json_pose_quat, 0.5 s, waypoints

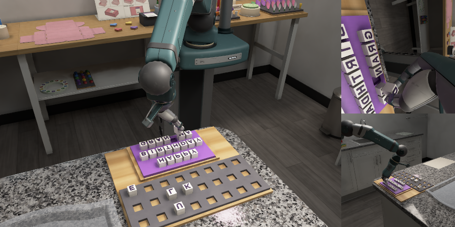R 489 -249 72, 8 58 -81, -94 -23 -25, 6, tips 15 32 124, 15 63 125, 7 43 69. Base. Camera 1143 -484 561, -80 26 -54, 31 95 0
{"arm": {"position": [0.489, -0.249, 0.072], "rotation": [0.270, -0.770, 0.559, 0.145], "gripper": 0.006, "thumb": [0.015, 0.032, 0.124], "index": [0.015, 0.063, 0.125], "middle": [0.007, 0.043, 0.069]}, "base": [0.000, 0.000, 0.000]}

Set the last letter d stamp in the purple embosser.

{"arm": {"position": [0.492, -0.262, 0.067], "rotation": [0.173, -0.685, 0.686, 0.175], "gripper": 0.000, "thumb": [0.015, 0.036, 0.123], "index": [0.015, 0.059, 0.124], "middle": [0.006, 0.043, 0.069]}}
